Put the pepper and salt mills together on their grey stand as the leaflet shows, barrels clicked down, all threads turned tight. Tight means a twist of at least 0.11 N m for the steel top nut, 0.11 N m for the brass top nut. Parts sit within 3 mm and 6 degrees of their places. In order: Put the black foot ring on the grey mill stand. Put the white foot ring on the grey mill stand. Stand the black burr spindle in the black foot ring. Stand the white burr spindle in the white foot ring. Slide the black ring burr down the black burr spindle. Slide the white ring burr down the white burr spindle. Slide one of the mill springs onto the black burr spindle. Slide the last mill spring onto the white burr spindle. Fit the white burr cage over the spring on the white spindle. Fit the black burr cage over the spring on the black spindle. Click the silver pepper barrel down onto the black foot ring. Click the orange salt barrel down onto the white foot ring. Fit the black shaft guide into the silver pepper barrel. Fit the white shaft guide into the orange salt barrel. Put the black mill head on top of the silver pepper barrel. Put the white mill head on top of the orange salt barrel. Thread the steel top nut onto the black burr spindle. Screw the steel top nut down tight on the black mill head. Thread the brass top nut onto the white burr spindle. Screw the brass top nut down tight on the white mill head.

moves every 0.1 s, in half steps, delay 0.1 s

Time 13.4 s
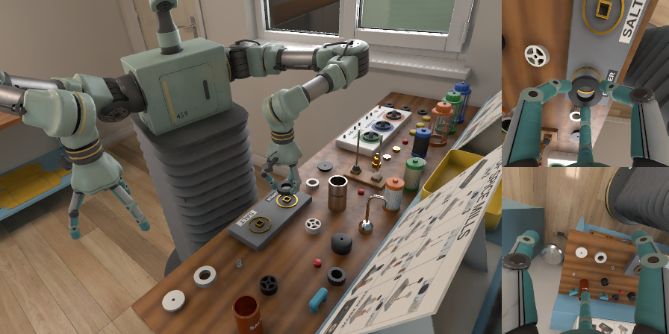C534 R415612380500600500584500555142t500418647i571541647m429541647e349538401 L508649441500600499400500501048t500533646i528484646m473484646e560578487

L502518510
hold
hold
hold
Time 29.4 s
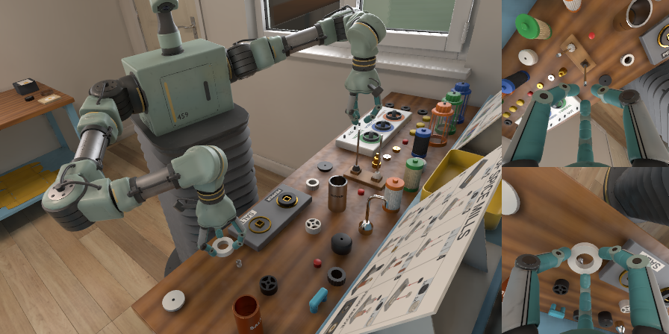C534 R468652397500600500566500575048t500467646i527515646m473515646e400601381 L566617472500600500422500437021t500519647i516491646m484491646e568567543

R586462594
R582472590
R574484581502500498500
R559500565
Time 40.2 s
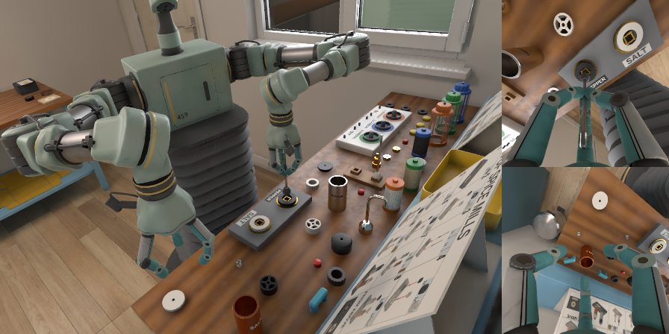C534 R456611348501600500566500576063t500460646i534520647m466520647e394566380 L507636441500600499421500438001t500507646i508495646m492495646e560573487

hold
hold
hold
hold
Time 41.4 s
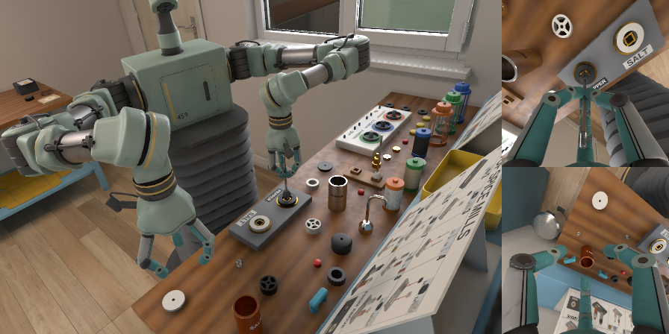C534 R456611348500600500566500576063t500460646i534520647m466520647e394566380 L507638440501600498421499439001t500507646i508495646m492495646e560574487

hold
hold
hold
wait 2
L500498500
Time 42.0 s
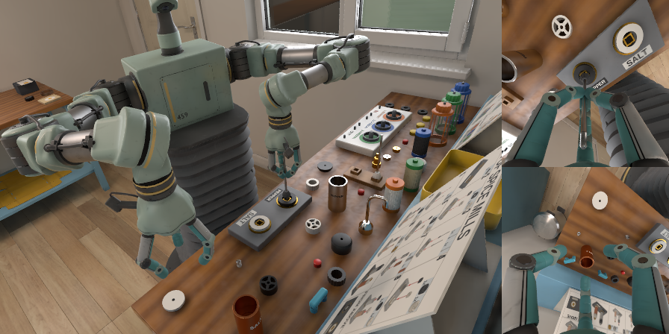C534 R456611348500600500566500576063t500460646i534520647m466520647e394566380 L507638440501600497421499439001t500507646i508495646m492495646e560574487

L500500500
L500502500
L498506502
L498508502
L498512504
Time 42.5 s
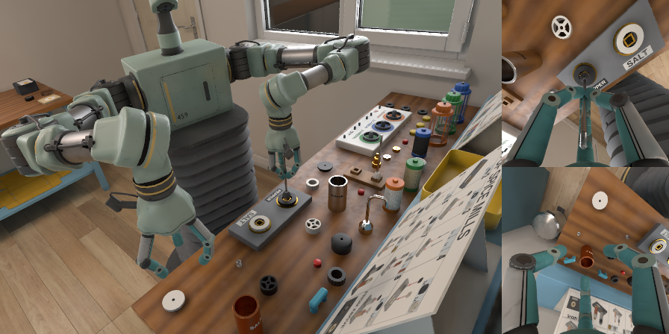C534 R456611348500600500566500576063t500460646i534520647m466520647e394566380 L507638440501600497421499439001t500507646i508495646m492495646e560574487

L500512504i491504495m507504496
hold
L500504502
hold
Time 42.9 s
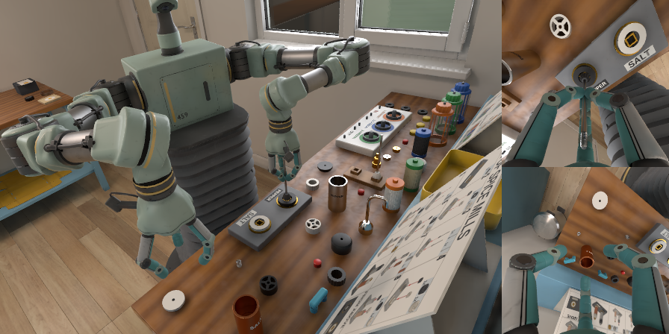C534 R456611348500600500566500576063t500460646i534520647m466520647e394566380 L507640440501600497421499439001t500507646i508495646m492495646e560576487

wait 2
Lt500497498i496502498m504502498
Lt500501500i499500500m501500500
Lt500502500i501499500m499499500
Lt500503500i502499500m498499500
Lt500503500i503498500m497498500
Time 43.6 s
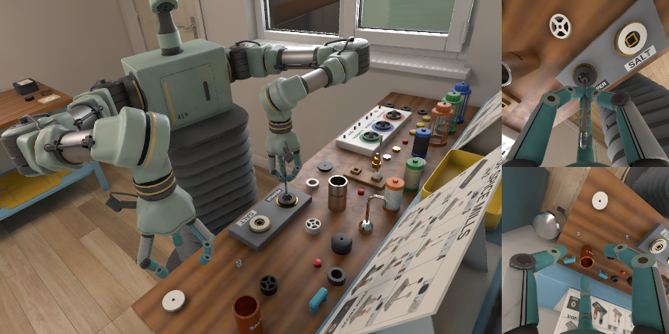C534 R456611348501600500566500576063t500460646i534520647m466520647e394566380 L507641440501600497421499439005t500509647i509494647m491495647e560576487

Lt500508500i507496500m493496500
Lt500508500i506497500
hold
Lt500503500
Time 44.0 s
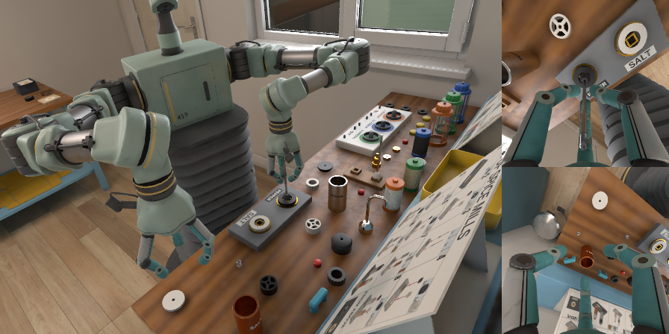C534 R456611348500600500566500576063t500460646i534520647m466520647e394566380 L507641440501600497421499439019t500517646i515491647m485491646e560576487

Li501500500
hold
hold
L500488502
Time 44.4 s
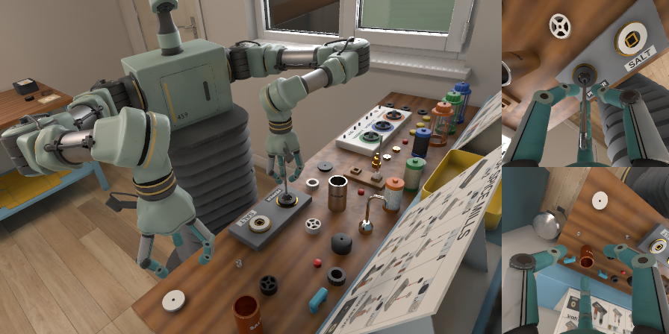C534 R456611348500600500566500576063t500460646i534520647m466520647e394566380 L507641440501600497421499439022t500519646i516491647m484490646e560576487

L500472502
L500444502
L498414502
L508392504
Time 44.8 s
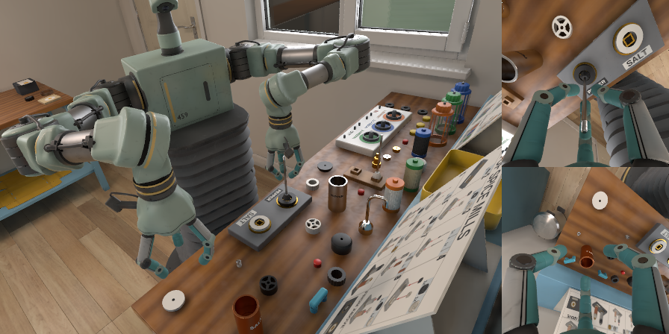C534 R456611348500600500566500576063t500460646i534520647m466520647e394566380 L507636440501600497421499439022t500519647i516491647m484490646e560574487

L528384511
L556396519
L587422530
L611446536502498500500
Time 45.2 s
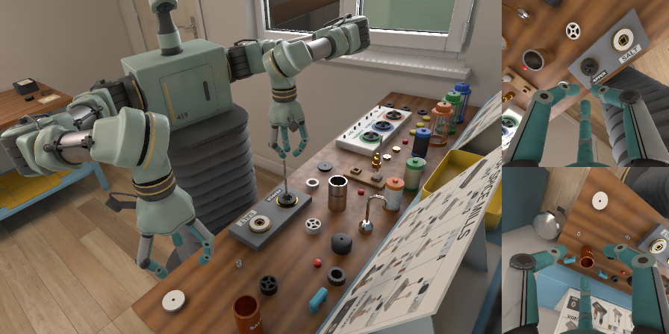C534 R456611348501600500566500576063t500460646i534520647m466520647e394566380 L514617442501600497421499439022t500519647i516491647m484490646e561561496

L625464540
L631474543502498500500
L633480543
L633484543502498500500
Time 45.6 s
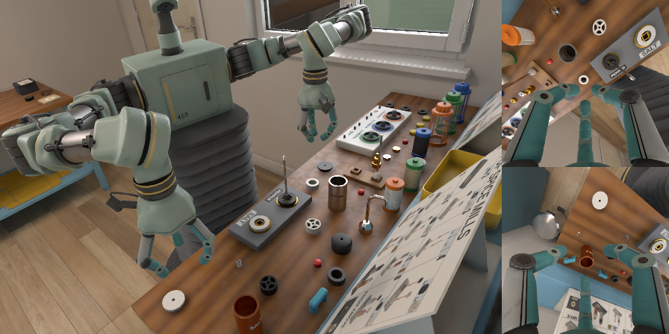C534 R456611348500600500566500576063t500460646i534520647m466520647e394566380 L533613447500600498422499438022t500519647i516491647m484490646e565559509

L631486543
L631490543
L633494543502500500500
L629500541
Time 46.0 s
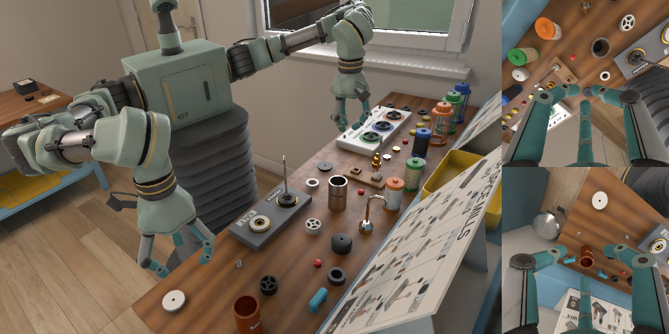C534 R456611348500600500566500576063t500460646i534520647m466520647e394566380 L555611454500600499422499437022t500519647i516491647m484490646e567559522

L625506538
L605516534502498498500
L578526526
L548530517
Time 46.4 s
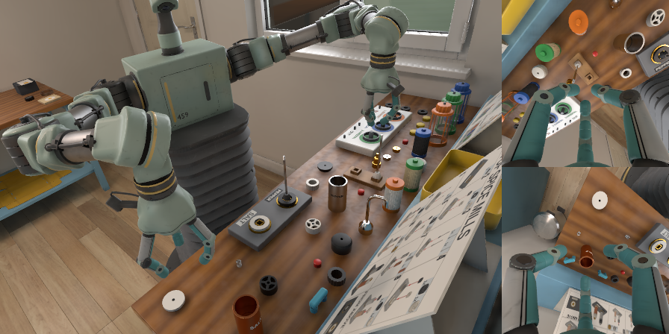C534 R456611348500600500566500576063t500460646i534520647m466520647e394566380 L574613459499600500422499437022t500519647i516491647m484490646e568561530

L522524508
L506516504
hold
hold
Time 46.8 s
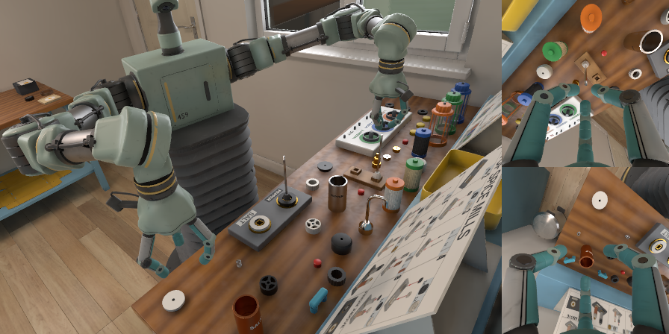C534 R456611348500600500566500576063t500460646i534520647m466520647e394566380 L579617461500600500423500437022t500519647i516491647m484490646e569563531

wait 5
L496496500
hold
hold
L496520500500502500500
L496548500
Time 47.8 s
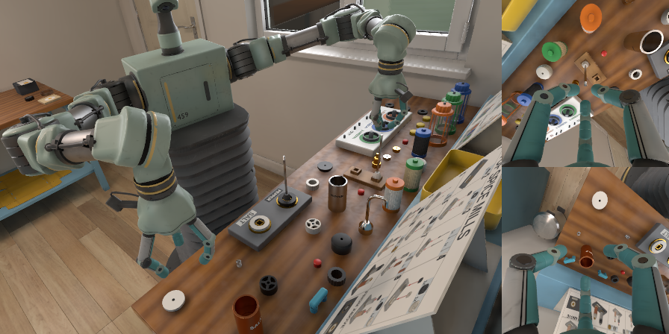C534 R456611348500600500566500576063t500460646i534520647m466520647e394566380 L579617461500600500423500437022t500519647i516491647m484490646e569563531

L496578500
L496594500
L498596502
L498590502
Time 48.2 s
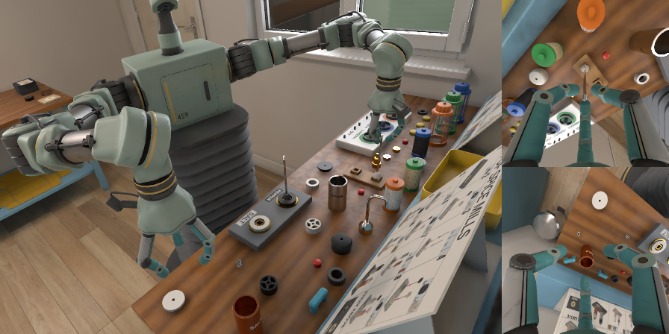C534 R456611348500600500566500576063t500460646i534520647m466520647e394566380 L579630460500600500422500437022t500519647i516491647m484490646e570568531

L498570502
L496550502
L496528502
hold
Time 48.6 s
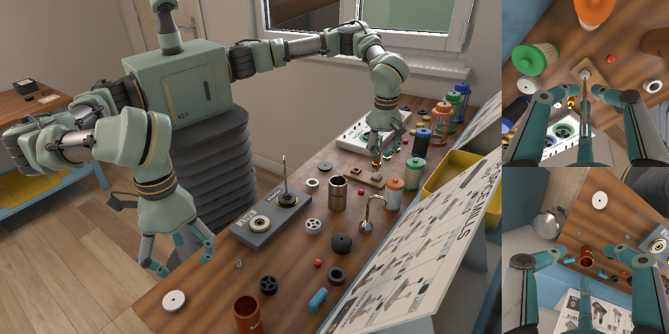C534 R457611348500600500566500576063t500460646i534520647m466520647e394566380 L579642461500600500422500437022t500519647i516491647m484490646e571574531

hold
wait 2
Lt500495500i496503500m504502500
hold
Lt500495500i495503500m504503500
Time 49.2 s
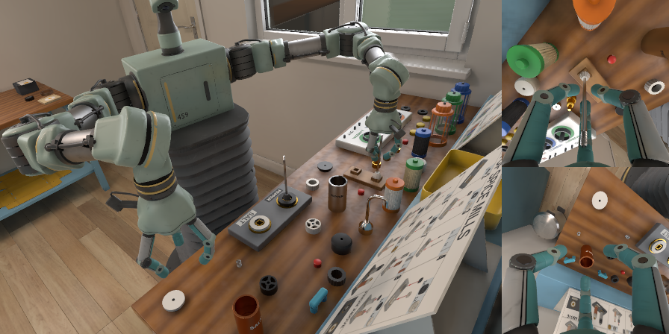C534 R456611348500600500566500576063t500460646i534520647m466520647e394566380 L579643461500600500422500437020t500518647i516491647m484491647e571575531

Lt500495500i495503500m504503500
Lt500495500i495502500m504503500
Lt500495500i495503500m505502500
Lt500495500i495503500m505502500
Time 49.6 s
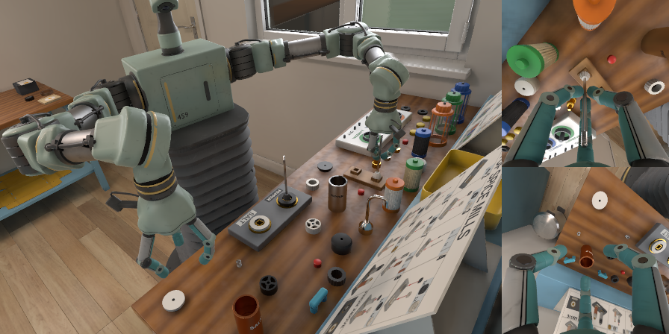C534 R456611348500600500566500576063t500460646i534520647m466520647e394566380 L579643461500600500422500437007t500511647i510495647m489494647e571575531

Lt500499500i499501499m505503500
Lt500497498i495503496m504503497
Lt500494496i490505494m508505494
Lt500495497i492504496m505503496
